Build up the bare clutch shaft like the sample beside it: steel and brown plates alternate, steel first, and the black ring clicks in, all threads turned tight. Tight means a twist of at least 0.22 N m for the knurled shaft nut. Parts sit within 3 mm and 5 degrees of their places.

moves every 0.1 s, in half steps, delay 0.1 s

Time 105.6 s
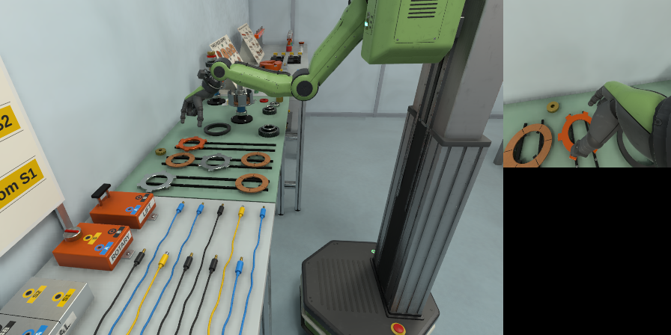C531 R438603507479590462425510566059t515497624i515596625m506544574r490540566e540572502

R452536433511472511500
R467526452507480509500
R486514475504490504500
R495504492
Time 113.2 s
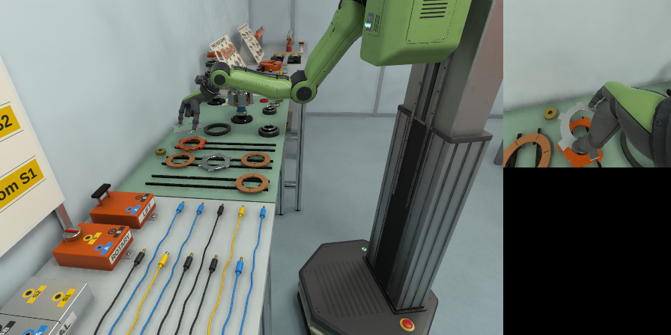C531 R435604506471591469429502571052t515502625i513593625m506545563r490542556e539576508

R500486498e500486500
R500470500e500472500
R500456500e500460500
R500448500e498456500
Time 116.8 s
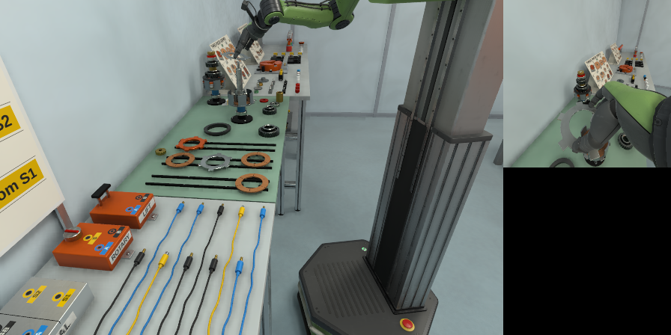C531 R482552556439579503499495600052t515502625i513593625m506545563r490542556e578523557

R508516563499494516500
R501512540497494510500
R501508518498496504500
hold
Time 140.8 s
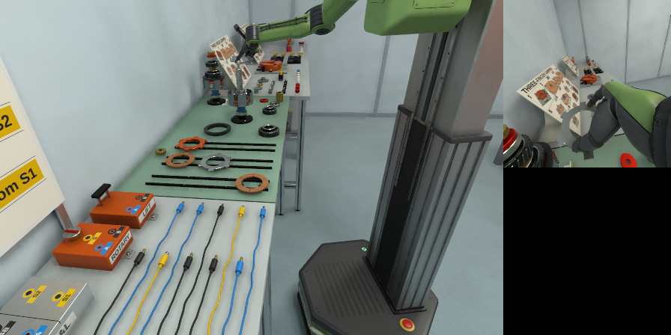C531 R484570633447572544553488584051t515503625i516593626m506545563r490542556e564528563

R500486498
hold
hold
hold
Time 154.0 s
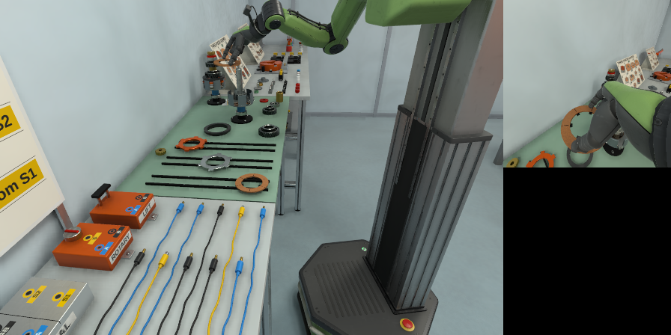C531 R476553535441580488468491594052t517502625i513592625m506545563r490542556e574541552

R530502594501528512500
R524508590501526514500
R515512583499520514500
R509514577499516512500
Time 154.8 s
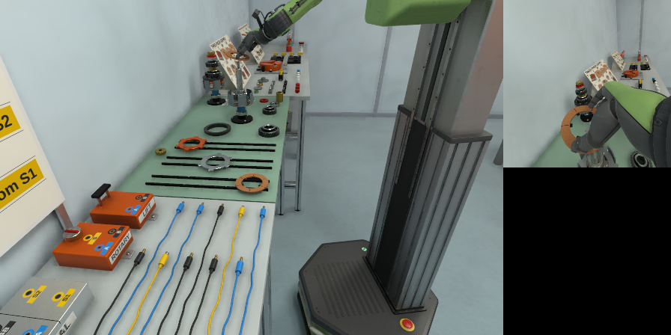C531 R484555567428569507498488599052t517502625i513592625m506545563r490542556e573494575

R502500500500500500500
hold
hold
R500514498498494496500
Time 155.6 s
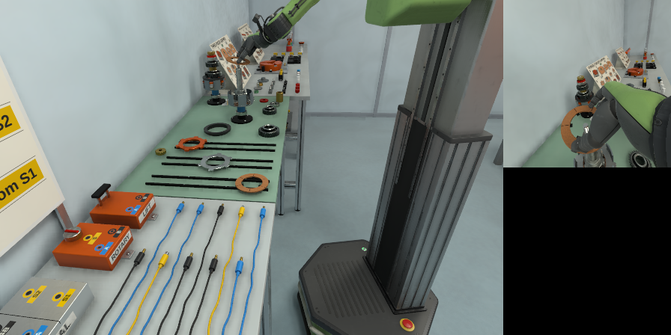C531 R483559568430571502492489599052t517502625i513592625m506545563r490542556e572492575

R500554502490492495500
R500558500494500496500
R498564496501502492500
R496568496501500488500
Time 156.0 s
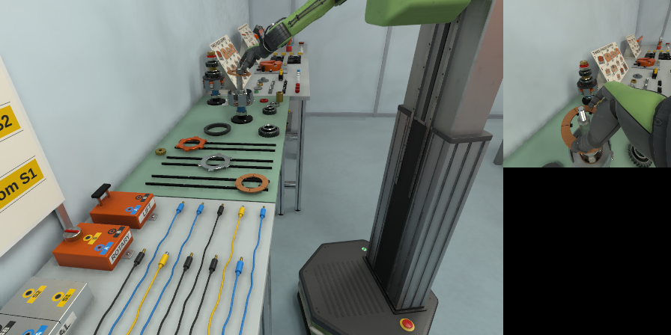C531 R483572568435575490482498598052t517502625i513592625m506545563r490542556e582508572

R492568495501498486500
R494556498501498490500
R498538500501498492500
R500524502
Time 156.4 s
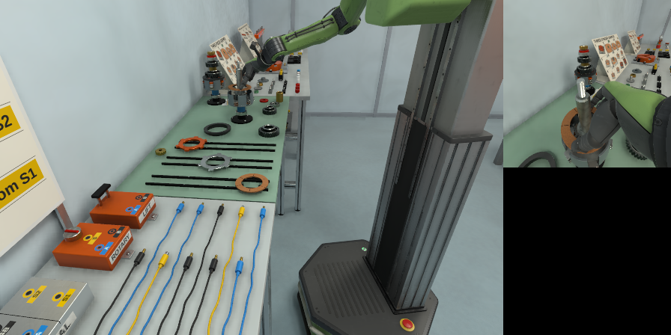C531 R483588567442581490481499598052t517502625i513592625m506545563r490542556e586530561

R500518500500498496500t501544493i506455492m500500499r500501500
Rt500534497i504466497m500499502r500500502
Rt499512501i503488502m500500506r500499505
Rt498496500i501504501m500497509r500500507
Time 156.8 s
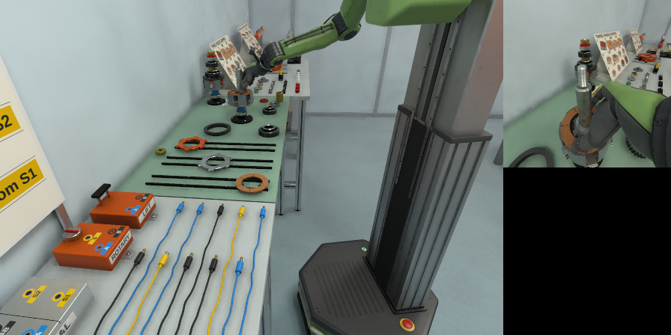C531 R483592568444582490480499598052t517502625i514592625m506545563r490543556e585533558

R502500500t499494499i501506500m500499509r500499505
Rt499493499i500507499r500499505
Rt500496499i500504499r500498504
Rt500496499
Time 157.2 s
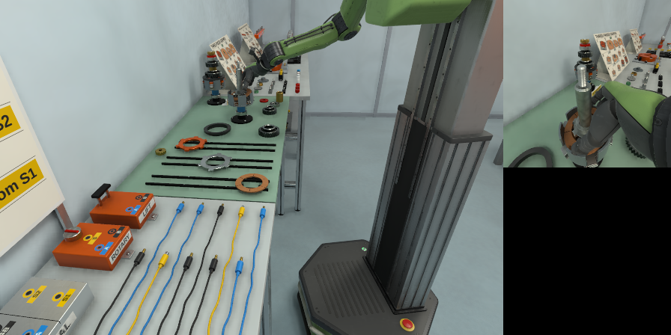C531 R483592568444582490480499598056t515499625i515597626m506543573r490541563e586533558

Ri500499500
Rt499495499
hold
R500498498
R500486498502500502500t499494499
R502474498t499502500i500497500
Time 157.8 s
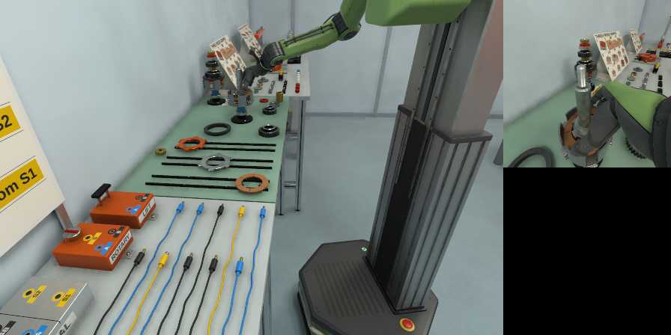C531 R483592568444582490480499598057t515498625i515597626m506543574r490540566e586533558

R514472499504502500500t500512500i500489500
R528482498504504496500i500489500
R541490491502502494500t500512500i500490500
R545498485500500494500t500512500i500489500
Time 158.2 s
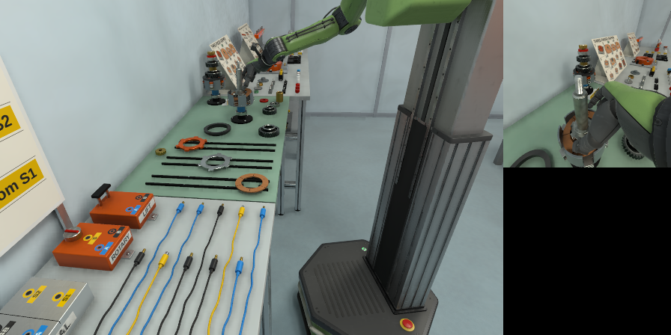C531 R486587568444583492481497598046t515505624i515588626m506543574r490540566e586528562

R539502481498498494500t500505500i500496500
R529506480498498496500t501518498i501483498m500500498r500501498
R517506487t500502500i500497500m500501500r500501500
R506504494t500502500r500500501
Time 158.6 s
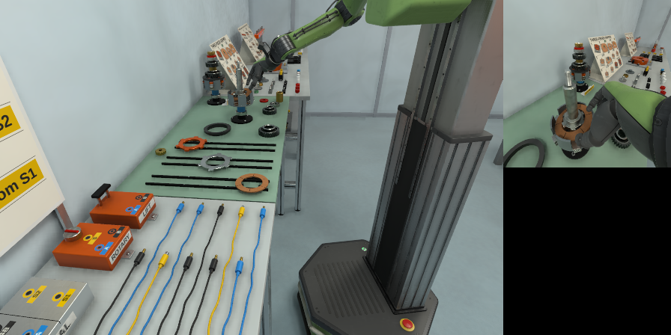C531 R493587564447585491481498598030t515516624i515578626m506543574r490540566e589521566

R500502498500500500500m500500501r500499501
R500500498t500498500
hold
hold
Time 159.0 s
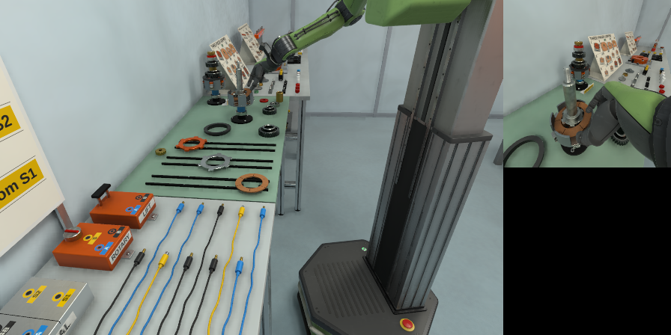C531 R494587564448585491481498598027t515518624i515576626m506544574r490540566e590521566

hold
R500506500
R500510500500500498500
R500512500
R500512500498500500500
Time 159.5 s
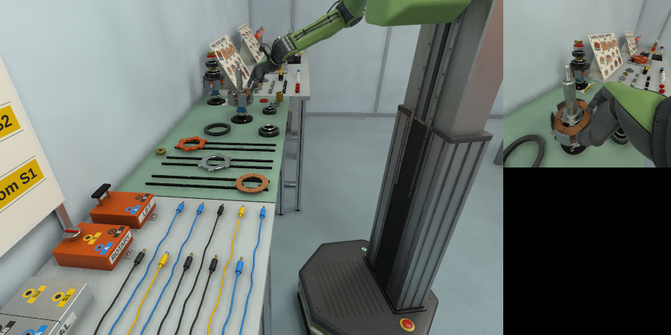C531 R494589564449585491480499598028t515517624i515576626m506544574r490540566e590523565

R500512500498500500500
R500512500
R500510500
R500508500500500498500
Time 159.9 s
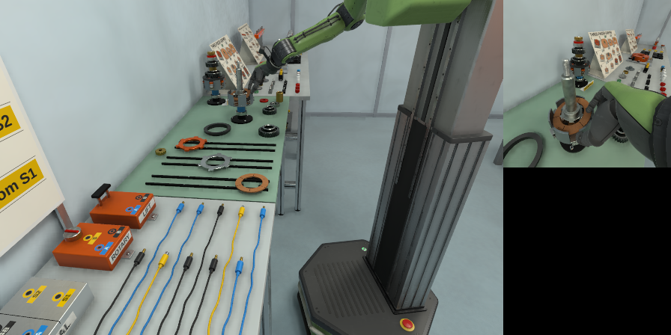C531 R494591564449586490480500598028t515517624i515576626m506544574r490540566e591525563

R502508500
R502506500
R502504500
R502496500
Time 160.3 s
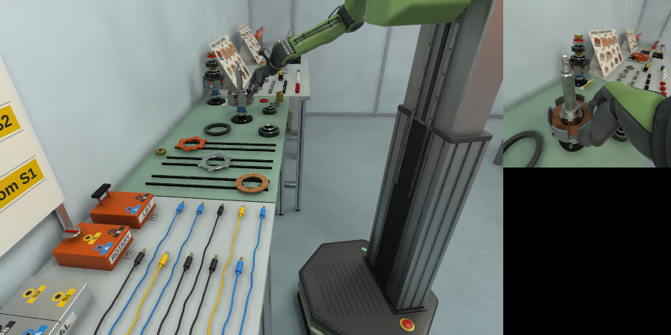C531 R494593564450586490480500598028t515517624i515576626m506544574r490540566e591527562

R502490500500500502500
R500488498
R500488498
R500488500502500500500
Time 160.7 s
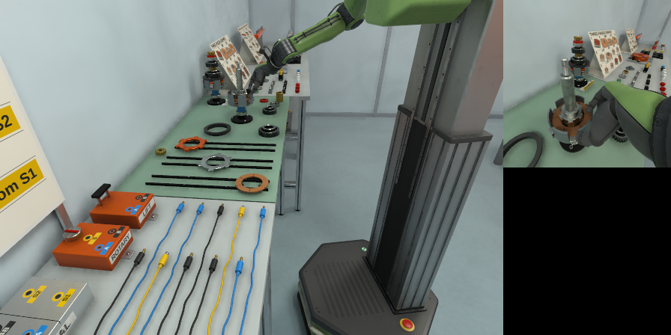C531 R495591564449585490480500598028t515517624i515576626m506544574r490540566e591525564

R500488500
R500490498
hold
R500500500500500500500
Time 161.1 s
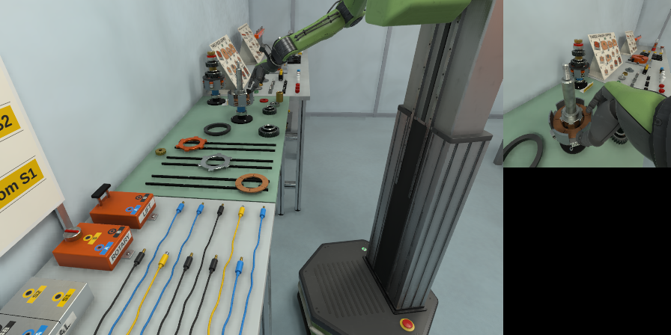C531 R495589564449585491480499598028t515517624i515576626m506544574r490540566e590523565

hold
R500500500
hold
R502494500
R510480503500500502500
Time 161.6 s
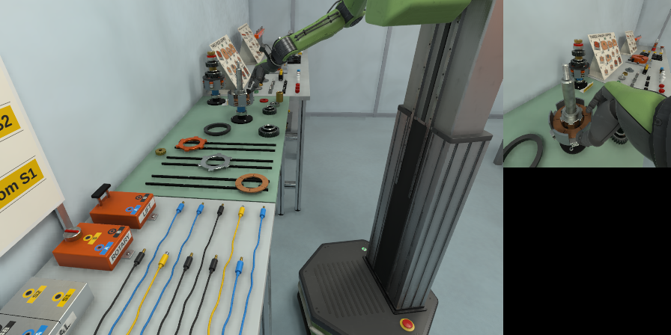C531 R495589564449585491480499598028t515517624i515576626m506544574r490540566e590522565

R518468505
R526466506500498500500
R528472504500500498500
R530476502504508498500
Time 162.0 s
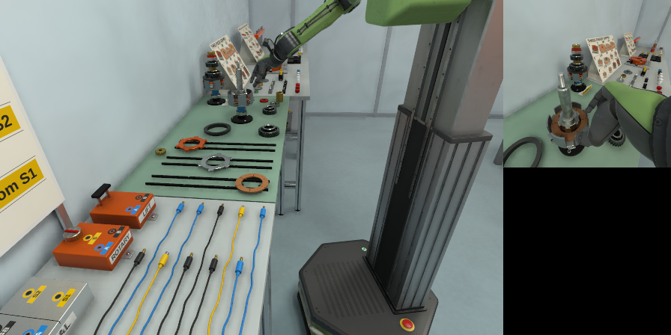C531 R498584565448585491480498598028t515517624i515576626m506543574r490540566e586508572

R534478498506516498500t500495500i500505500
R547478487508522501500t500486500i500514500
R554484471504522498500t500480500i500520499
R548500441494508494500i500515499
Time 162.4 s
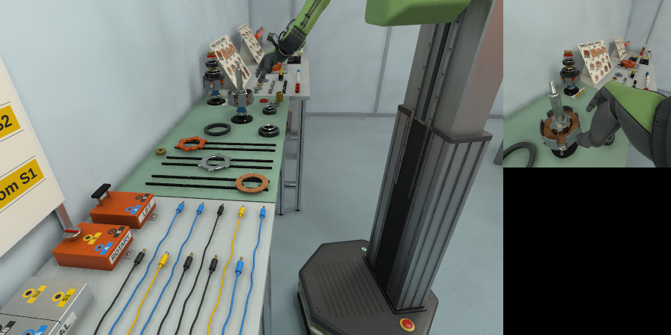C531 R503579565447585497487495599031t515515624i515579626m506543574r490540566e576494575

R532516414487490487500
R508522402485474487500i500502500
R488524403487466489500
R472524412490462493500
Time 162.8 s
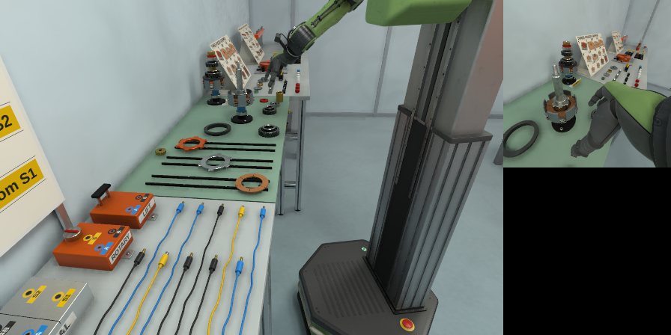C531 R512580551453588494489500599058t515497624i515596625m506543574r490540566e592512570

R461526419494462496500
R451528427498462498500
R444530430502462500500
R438532430504462500500
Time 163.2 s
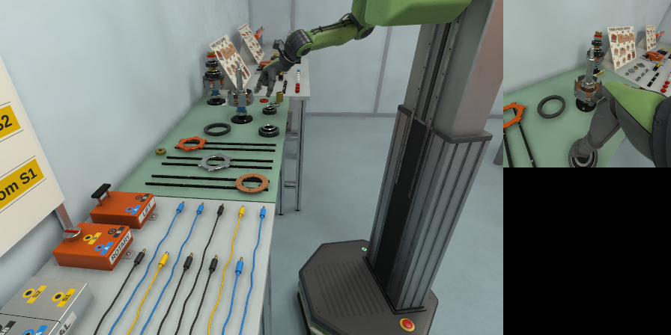C531 R504586531461589477461507592059t515496624i515597625m506543574r490540566e599535554

R432534429506462500500
R429538427508462501500
R427540425510462499500
R429542423510462499500
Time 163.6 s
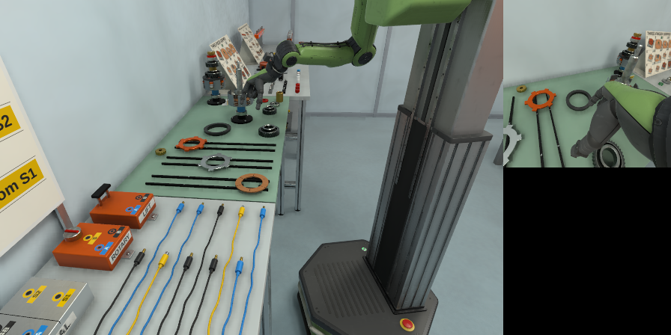C531 R491593517469590470438504578059t515496624i515597625m506543574r490540566e593554534

R431540419510464499500
R435540418508464499500
R437540414508466499500
R444540412506468498500
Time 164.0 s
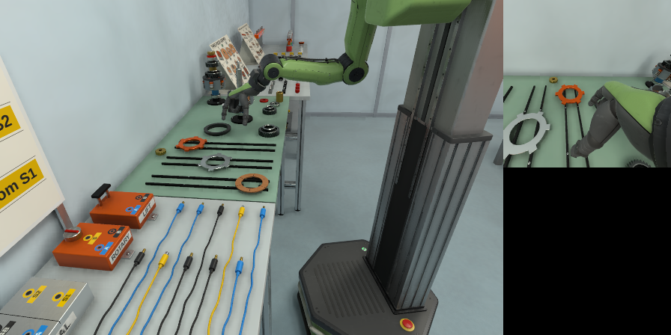C531 R477602500478593470420500559059t515496624i515597625m506543574r490540566e581564513

R453536417506470498500
R466530434504478498500
R481522455502486500500
R491512477500494500500
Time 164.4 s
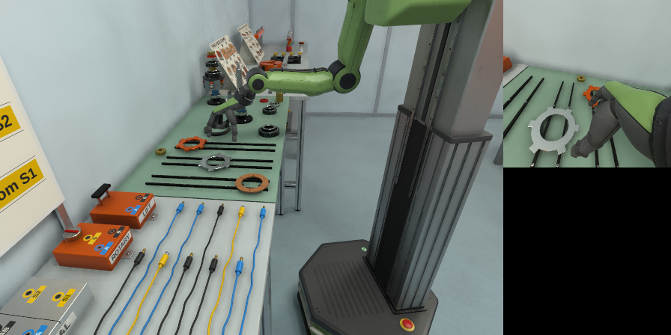C531 R467609485485594470410499543059t515496624i515597625m506543574r490540566e570566498

hold
hold
R493514480500494500500
R487528457500490500500
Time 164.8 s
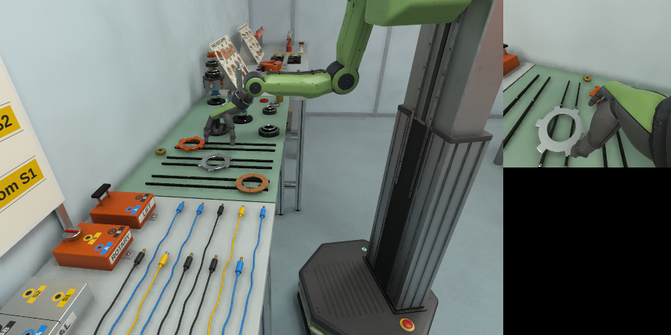C531 R466611481487594469408500539059t515496624i515597625m506543574r490540566e569566495

R485540449498488500500
R487544455498490500500
R490538467
R495528482
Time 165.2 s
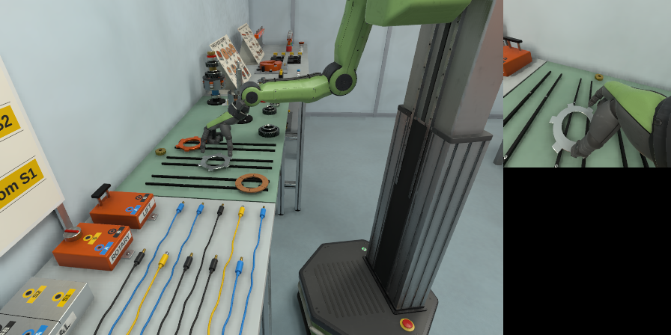C531 R463618472489594468405500532059t515496624i515597625m506543574r490540566e565565489

R498514494
R500504498500500500500
hold
hold
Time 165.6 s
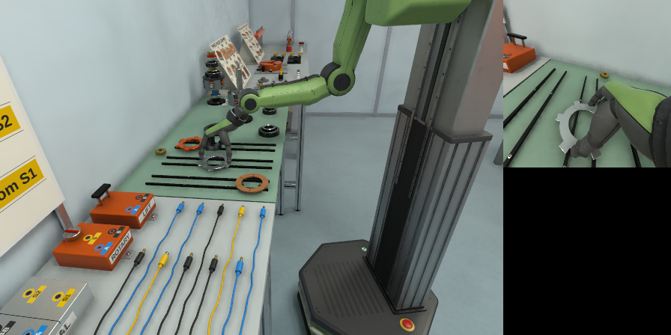C531 R462622470489594467405500531059t515496624i515597625m506543574r490540566e563565488

Rt500506500i500495500
Rt500513500i500487500
Rt500513500i500487500
Rt500516501i501484501m500500499r500501499
Rt501533498i502468498m500500497r500500497
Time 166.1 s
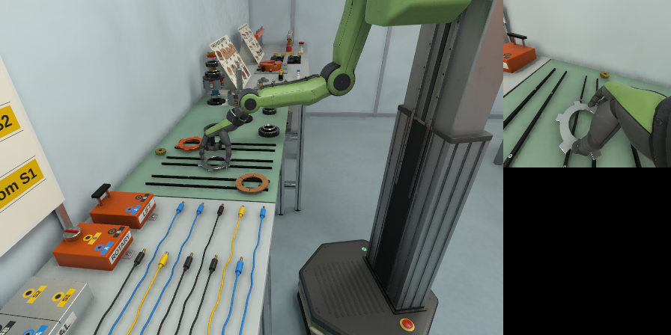C531 R462622470489594467405500531052t515501624i515593625m506543574r490540566e563565488

Rt503547493i504454493
Ri504454492m500500497r500500497
Rm500500497r500500497
Rm500500497
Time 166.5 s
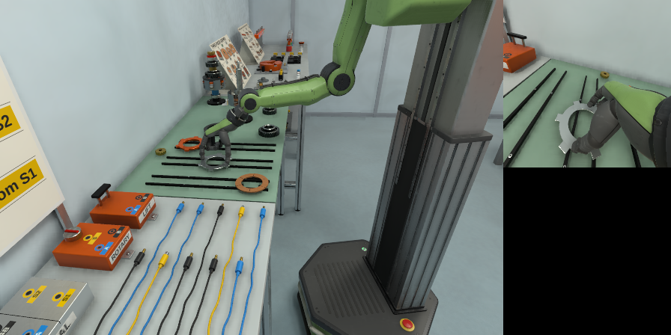C531 R462621470490594467405500531051t516502625i516592625m506544571r490540563e563565488

Rm500500497r500500497
hold
R500500500m500500497r500501497
R500482502
R500460506
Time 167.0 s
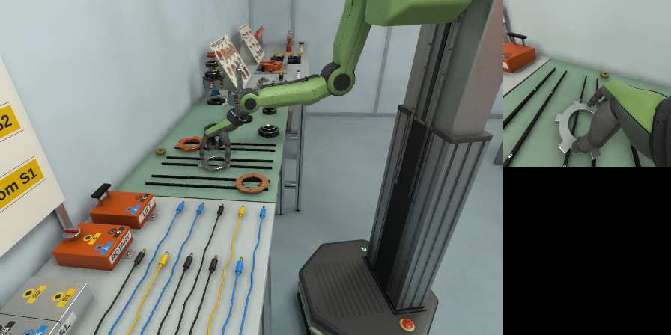C531 R462621470490594467405501531051t516502625i517593625m506544566r490541558e563565488

R496434526502506500500m500501497r500501498
R497420550502512500500
R497414570502518498500
R503416578502520498500r500501499
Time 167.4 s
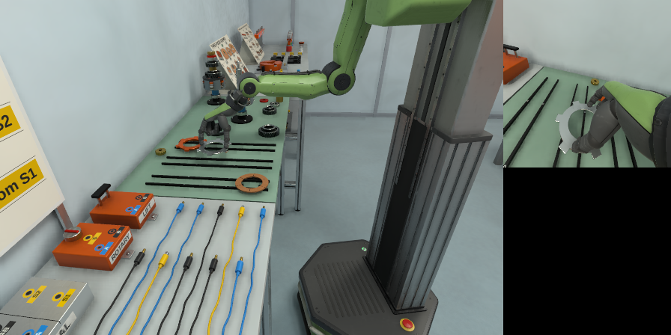C531 R462610475489594468406500535052t515502625i517592625m506544563r490542556e564565491

R507418583502524498500
R513418583502526498500
R519418583502528498500
R523418584504530500500
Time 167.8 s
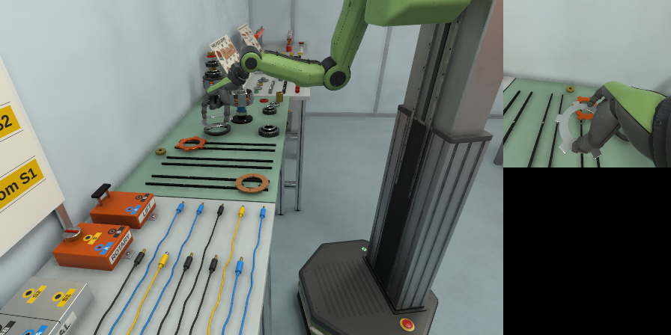C531 R463593492485595472413501550052t515502625i517592625m506545563r490543556e564564503

R527420584502532502500
R531420582502536502500
R535422580502538504500
R535424576502538506500
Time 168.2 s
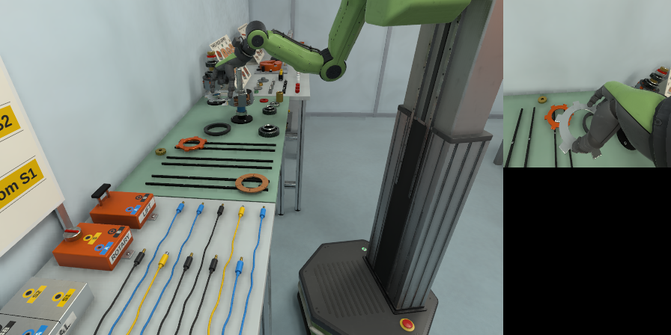C531 R470575511477595479430499571052t515502625i517592625m506545563r490543556e565560519

R537432575501540508500
R536438570501540508500
R534446568501540510500
R532452566501538512500
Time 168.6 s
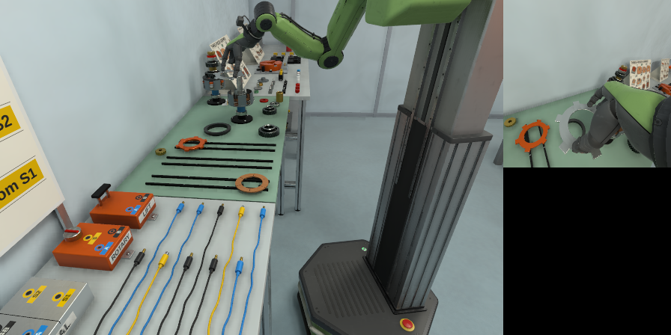C531 R477561526466593488452494588052t515502625i517592625m506545563r490543556e566553534

R528460564501538514500
R524468564501538514500
R518476565501538514500
R514486565499538516500
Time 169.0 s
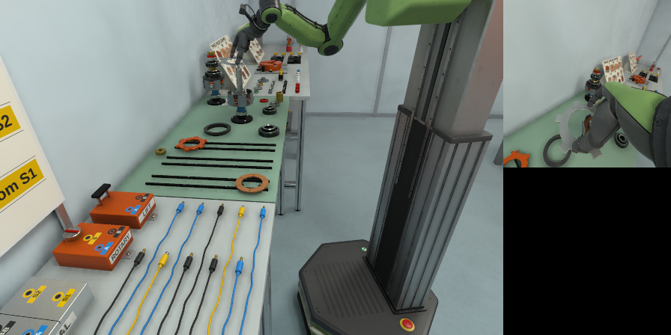C531 R482553539455589499478490597052t515502625i517592625m506545563r490543556e568544547

R510494569499536518500
R509502573499536518500
R507510579499536518500
R505516578499534518500
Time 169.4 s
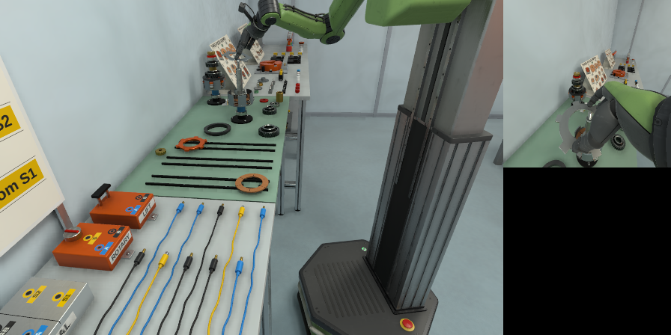C531 R483553554445583511506490599052t515502625i517592625m506545563r490543556e571536556

R504514566501526516500
R503510548501518512500
R502506526500510506500
hold
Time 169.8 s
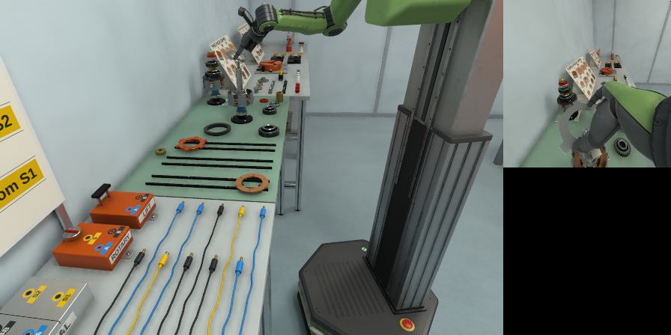C531 R484556567440577521523492597052t515502625i517592625m506545563r490543556e574529561

R502498500
R502498500500500500500
R500498500
R500502500
R500516498498498496500
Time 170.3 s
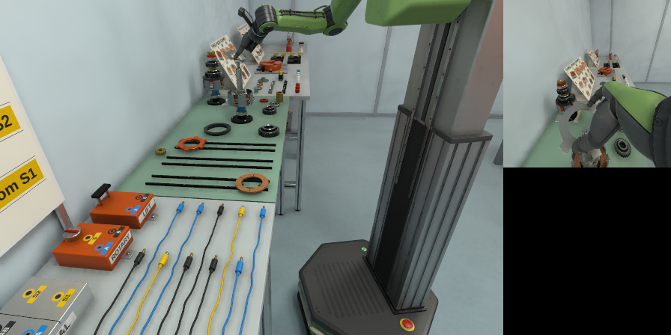C531 R484556568440577522524492597052t515502625i517592625m506545563r490543556e574529561

R500536496497494490500
R498562498495488488500
R498580500493484488500
R498590502493484486500
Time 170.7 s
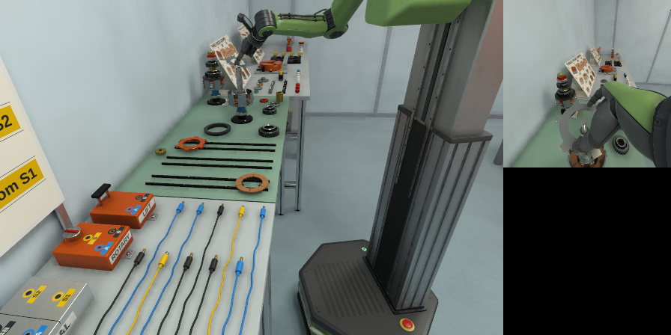C531 R484561567443580519521492597052t515502625i517592625m506545563r490543556e575532559

R498590502493484486500
R496584502493486488500
R498572500495488488500
R498550500497492492500
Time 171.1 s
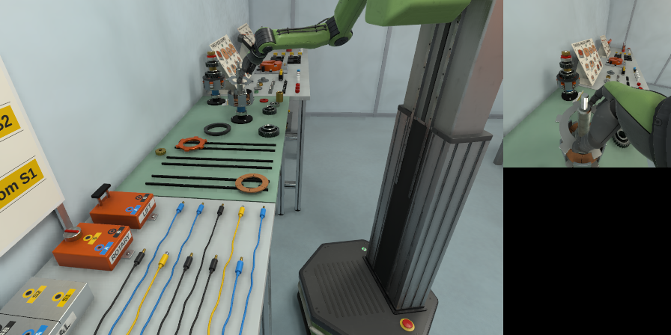C531 R483580568449586508509496599052t515502625i517592625m506545563r490543556e578538554

R498534500496494494500
R498522500
R500518500498498496500t503545493
R500510498t502534497i501465497m500500502r500499502
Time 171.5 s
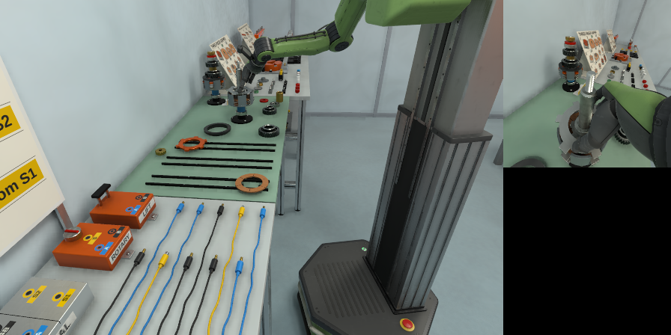C531 R483590568455589503504499600052t515502625i517592625m506545563r490543556e578542551

Rt500512500i499487501m500499507r500498506
Rt500497500i498503500m500499507r500499507
Rt500495500i499505500m500500506r500500507
Rt500494500i499506500m500500506r500499506
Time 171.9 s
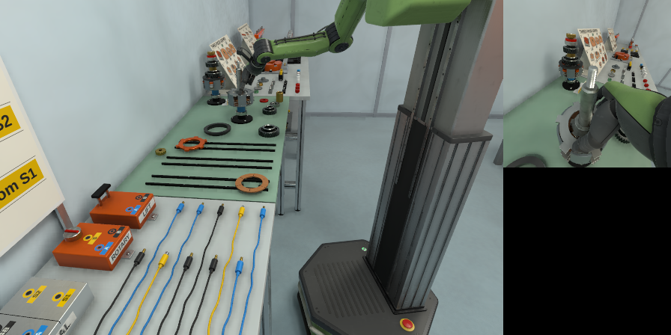C531 R483592567456590502503499600052t515502625i516592626m506544567r490541559e577542550

Ri500503499
Rr500499502
Rt500495499i500499500
Rt500495498
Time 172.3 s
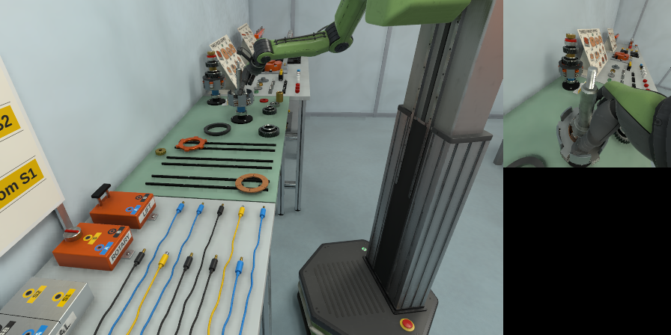C531 R483592568456590502503499600056t515500625i515597625m506544574r490540566e577542550

Rt500494498
hold
Rt499494499
R502496498t499493499
R514478497502504500500
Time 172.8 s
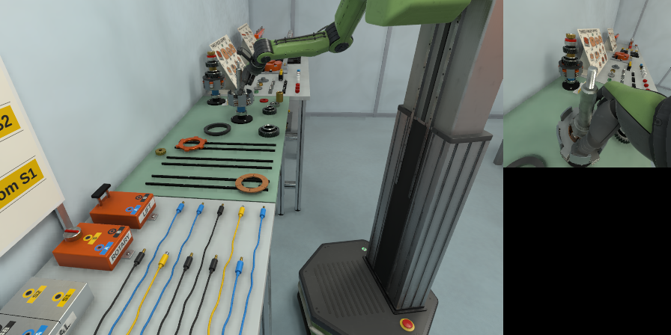C531 R483592568456590502503499600057t515499624i515597626m506544574r490540566e577542550

R530458496506510502500
R552444495508520503500t500501500
R565446490508524503500t500504501
R563464462502506502500
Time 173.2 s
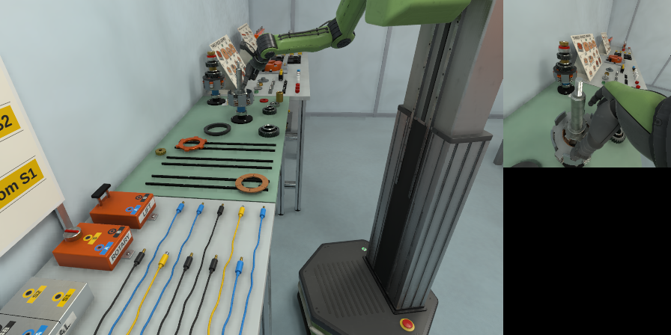C531 R489585567455589508510496599063t515493624i515597626m506544574r490540566e580538554

R550484433496484502500
R537504418490468497500
R528518416488462495500
R521530417486460495500
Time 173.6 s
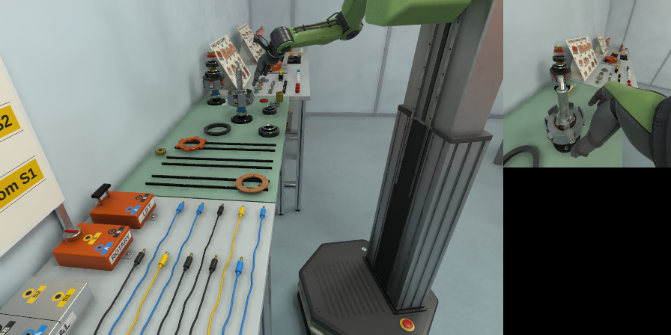C531 R500580556453588504504497600059t515497625i515597626m506544574r490540566e588533558

R517534419486462495500
R515538419486462495500
R513540419486460497500
R511542421488460499500
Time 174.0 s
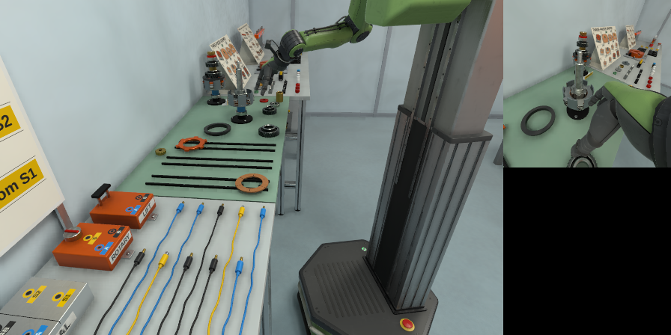C531 R503586539458589484477507597059t515497625i515597626m506544574r490540566e596536555

R511544421490460501500
R507546420492460503500
R503548418494460506500
R500552414495460510500
